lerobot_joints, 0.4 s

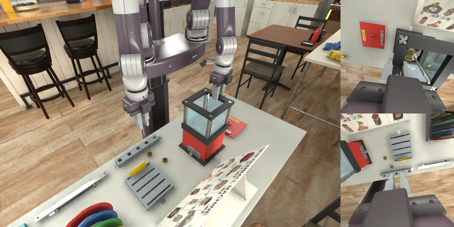R joints 38 11 35 112 0 23 -36, 302 -378 334, 0 0 -100, -3 -100 0, 17. L joints -32 21 36 96 0 27 31, 365 -6 307, 0 0 -100, -2 -100 0, 26. Torso joints 874. Base. Camera 721 -618 772, -57 51 -64, 68 73 -2
{"right_j1.pos": 37.9, "right_j2.pos": 11.2, "right_j3.pos": 34.5, "right_j4.pos": 111.5, "right_j5.pos": -0.4, "right_j6.pos": 22.8, "right_j7.pos": -36.1, "right_grip.pos": 18, "left_j1.pos": -32.5, "left_j2.pos": 21.0, "left_j3.pos": 36.1, "left_j4.pos": 96.3, "left_j5.pos": 0.2, "left_j6.pos": 26.7, "left_j7.pos": 31.4, "left_grip.pos": 28, "t1.pos": 874.1, "forward.pos": 0.0, "left.pos": 0.0, "turn_left.pos": 0.0}

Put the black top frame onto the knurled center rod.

{"right_j1.pos": 37.9, "right_j2.pos": 11.2, "right_j3.pos": 34.5, "right_j4.pos": 111.5, "right_j5.pos": -0.4, "right_j6.pos": 22.8, "right_j7.pos": -36.1, "right_grip.pos": 18, "left_j1.pos": -32.6, "left_j2.pos": 21.3, "left_j3.pos": 36.1, "left_j4.pos": 96.1, "left_j5.pos": 0.2, "left_j6.pos": 26.7, "left_j7.pos": 31.6, "left_grip.pos": 57, "t1.pos": 874.0, "forward.pos": 0.1, "left.pos": -0.2, "turn_left.pos": 0.0}
